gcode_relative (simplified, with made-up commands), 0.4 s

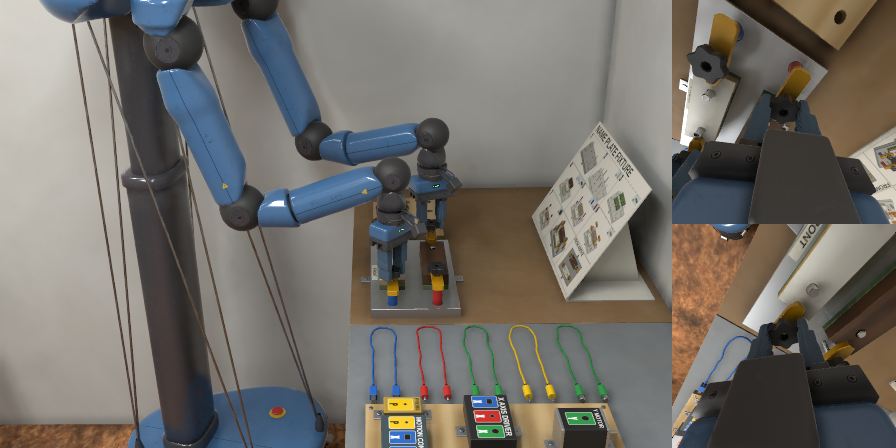R 484 -117 83, -1 0 -100, 47 88 0, 35. L 529 103 95, 0 0 -100, 83 56 0, 35. Base. Camera 829 -1653 964, -26 86 -44, 96 28 -3

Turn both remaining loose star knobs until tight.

T1 G91 G1 X-0.1 Y0.0 Z0.0 A0.0 B-0.1 C-43.9 S24.7
T2 G91 G1 X0.0 Y-0.3 Z0.0 A0.1 B-0.1 C-44.0 S24.7
